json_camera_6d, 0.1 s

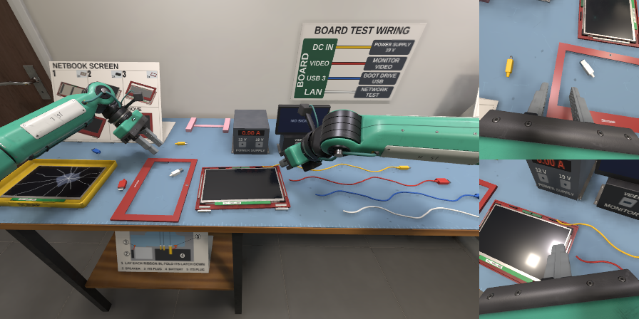R 129 9 597, -33 29 90, 85 -32 42, 0. L -280 -43 699, 60 64 48, -2 61 -79, 36. Base. Head 0 38. Camera 1310, 0 -79 -61
{"right": {"position": [0.129, 0.009, 0.597], "rotation": [-0.412, -0.901, 0.138, 0.848, -0.323, 0.421], "gripper": 0.000}, "left": {"position": [-0.280, -0.043, 0.699], "rotation": [0.796, -0.469, -0.383, -0.022, 0.610, -0.792], "gripper": 0.036}, "base": [0.000, 0.000, 0.000], "head": [0.009, 0.657]}

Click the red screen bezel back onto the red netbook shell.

{"right": {"position": [0.129, 0.009, 0.597], "rotation": [-0.413, -0.900, 0.137, 0.847, -0.324, 0.422], "gripper": 0.000}, "left": {"position": [-0.256, -0.028, 0.713], "rotation": [0.789, -0.469, -0.396, -0.032, 0.612, -0.790], "gripper": 0.036}, "base": [0.000, 0.000, 0.000], "head": [0.008, 0.657]}
